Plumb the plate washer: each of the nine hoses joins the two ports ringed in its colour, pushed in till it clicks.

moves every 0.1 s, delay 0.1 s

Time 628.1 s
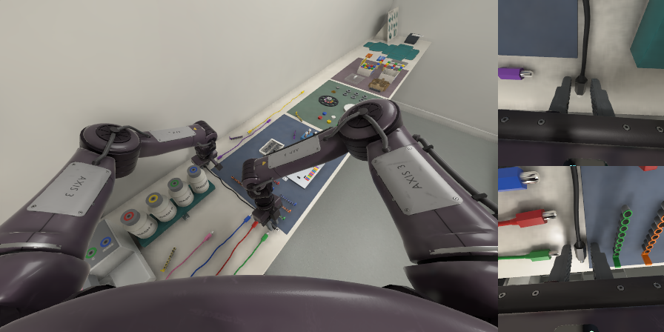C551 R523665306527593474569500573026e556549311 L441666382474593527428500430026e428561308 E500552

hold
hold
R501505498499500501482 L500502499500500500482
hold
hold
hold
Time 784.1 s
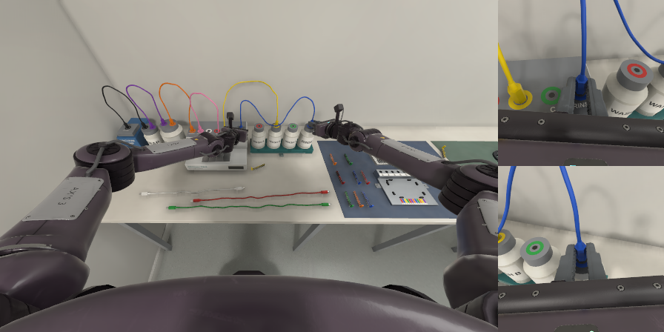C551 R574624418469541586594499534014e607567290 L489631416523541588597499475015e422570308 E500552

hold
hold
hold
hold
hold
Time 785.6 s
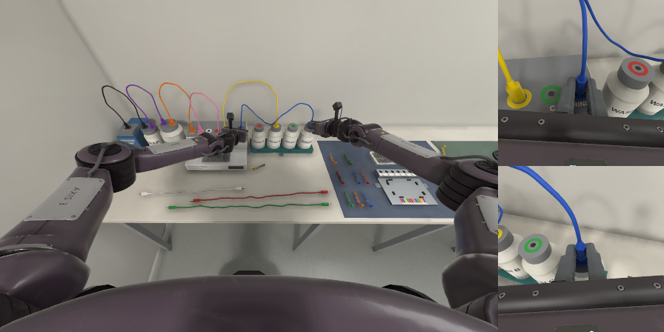C551 R574625418470547583594500534014e607566291 L489632416523541588597499475015e422570308 E500552

R500516497507499503500e500511496
R499516497501499501500
R499516498494500498500
R498516499488500496500
R498516500484499495500
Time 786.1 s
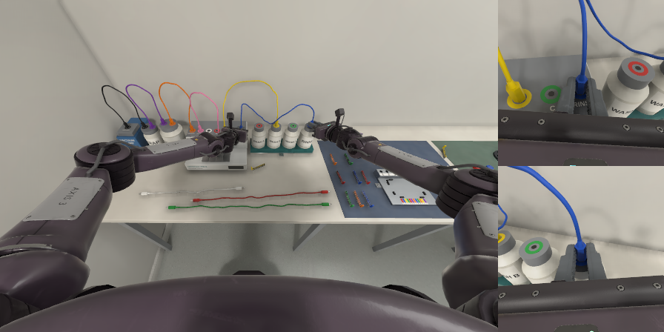C551 R574625418468535588594500534014e607569289 L489631416523542588597499475015e422570308 E500552

R499516499490499497500
R499516498496500499500
R500520497
R500523497495500498500
R499524497
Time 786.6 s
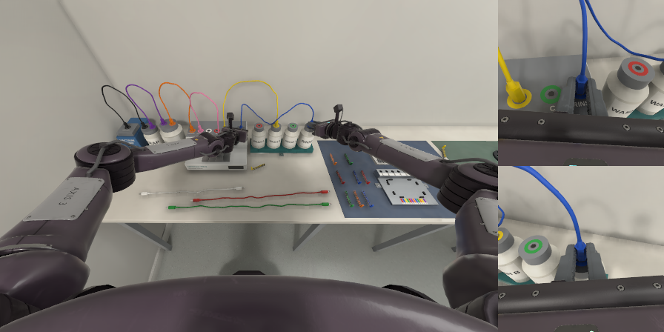C551 R574625418469542585594500534014e607566291 L489631416523542588597499475015e422570308 E500552

hold
R500524497493499498500
hold
hold
R499519498494499499500
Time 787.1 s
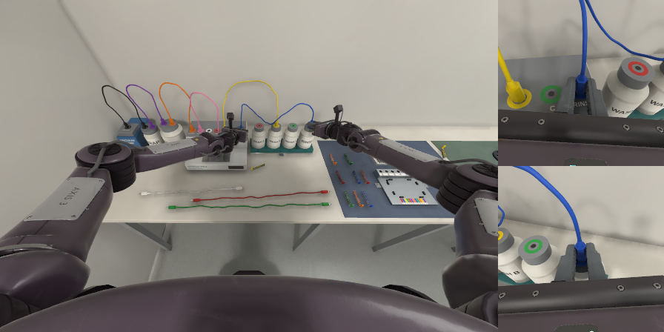C551 R574625418469541586594499534014e607567291 L489631416523541588597499475015e422570308 E500552

R499515498
R499514499491500497500
R498515500487500495500
hold
R499516498
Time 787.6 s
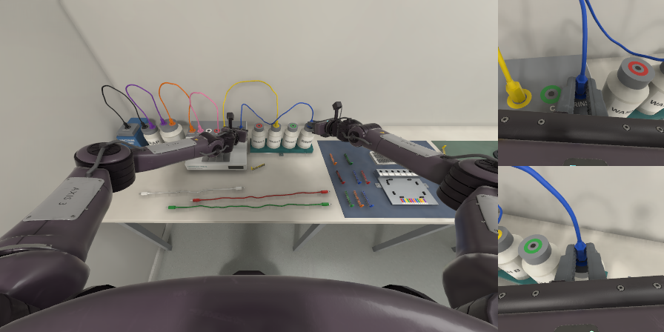C551 R574625419470548583594500534014e606565292 L489631416523542588597499475015e422570308 E500552

R500516497499499500500
R500516497504499502500
R500515497507500503500
R500515497507500503500
R499515498501499501500
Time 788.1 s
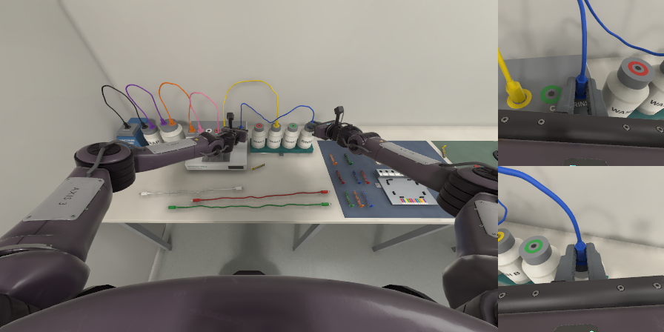C551 R574625418468537588594500534015e607568290 L489631416523542588597499475015e422570308 E500552

R499515499494499498500
R498516500488500496500 L498522498494500502500
R498516500486500495500
hold
R499516498496500499500
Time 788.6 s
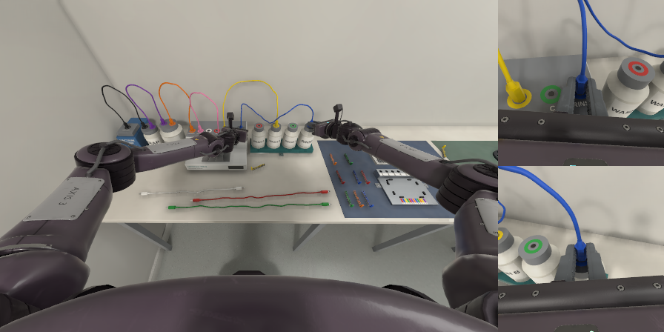C551 R574625418469543585594500534014e607567291 L489631416523542588597499475015e422570308 E500552

R500520497
R500523497495499499500
R500524497
hold
hold
R499518498495500498500 L499516498496501502500e502499501
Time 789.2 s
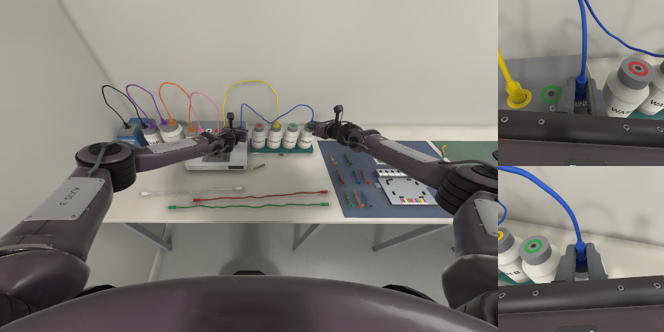C551 R574625418469541586594500534014e607568291 L489631416523542588597499475015e423570308 E500552

R499511498496500499500 L499510498497501501500
R499504498497500499500e502494500 L499503499498500501500
R499498499498500500500 L499498499499500500500
R499497498499500500500 L499497499500500500500
hold
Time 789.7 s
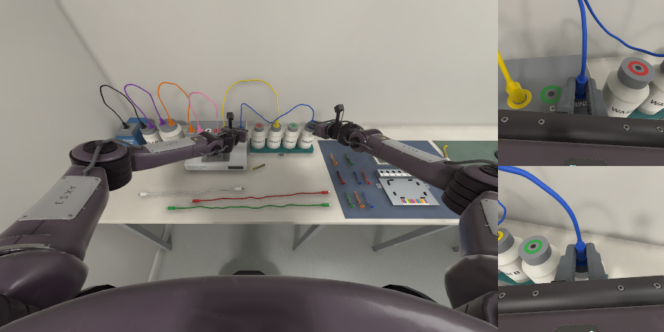C551 R574624416469542585594500534014e608565287 L489631414523542588597499475015e420568305 E500552

R499497497
hold
R499497498500500500512 L498497499500500500512
hold
hold
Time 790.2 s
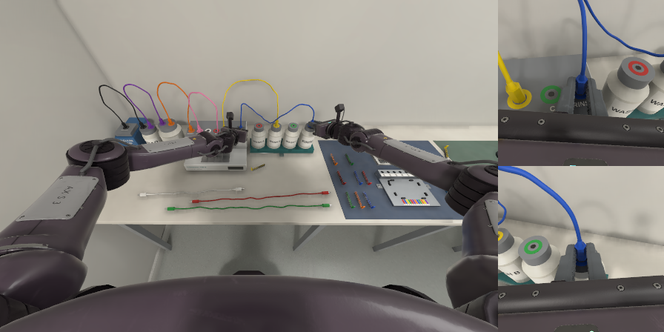C551 R574624415469542585594500534014e609565285 L489631412523543587597500475015e419568304 E500552

hold
hold
hold
R499502498 L500502497
R501499494 L499499493
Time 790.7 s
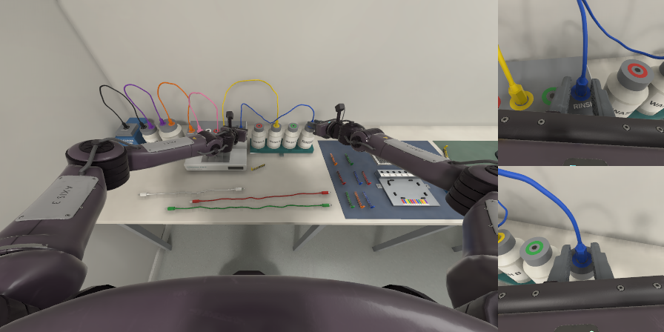C551 R574624415469542585594500534026e609565286 L489630413523542588597500475027e419568305 E500552

R503495488 L496495487
R505490479500499499500 L493490479500501500500
R507487472500498498500 L491487472500502501500e479491494
R505488470500496496500 L490487470500504504500e478486493
R502493472500493492500 L489489471499507508500e478484492
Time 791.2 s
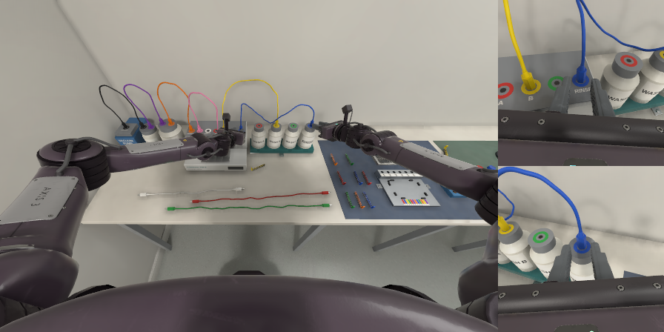C551 R577620406468543585593498536026e615562279 L486626403524543587596501473027e411565302 E500552

R498498476500490489500 L489492474498509511500e482484493
R496500478500488487500 L489494476498511513500
R495501478499487486500 L489496476497512514500
R495501477498487485500 L488497475496512514500
R495501476497487485500 L488497475495512514500
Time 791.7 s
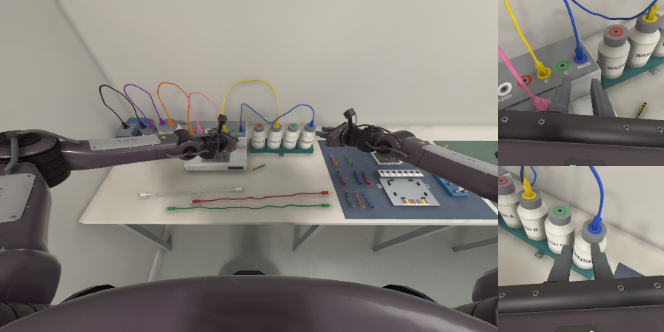C551 R576619393462552577581478554026e621557271 L481622389529553580587521455027e399555297 E500552

R496501477496488485500 L487498475495512514500e491481494
R497501478496488485500e501489500 L487499475494511514500
R497502477495488485500 L488500475493511514500
R497502477495489486500 L488502475493511514500
R497503477494490486500 L487503474492510514500
